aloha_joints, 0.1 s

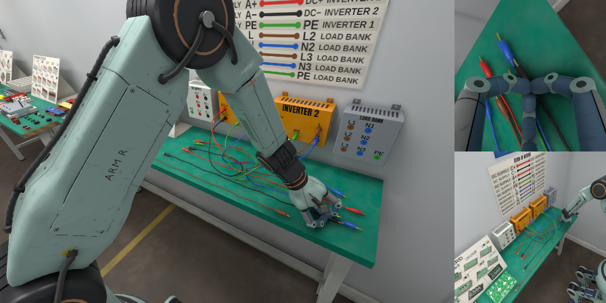R joints 17 29 114 -83 27 -48, 446 -273 8, 19 -57 -80, -25 76 -60, 3, tips 0 -7 133, 6 5 134, -13 5 133. Torso joints 189. Camera -2 -275 519, 66 47 -58, 55 -84 -6
[0.293, 0.506, 1.992, -1.441, 0.471, -0.841, 0.02, 0.000, -0.007, 0.133, 0.006, 0.005, 0.134, -0.013, 0.005, 0.133, 0.189]

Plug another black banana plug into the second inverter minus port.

[0.293, 0.517, 1.985, -1.441, 0.481, -0.841, 0.00, 0.000, -0.007, 0.132, 0.004, 0.003, 0.132, -0.011, 0.006, 0.133, 0.189]
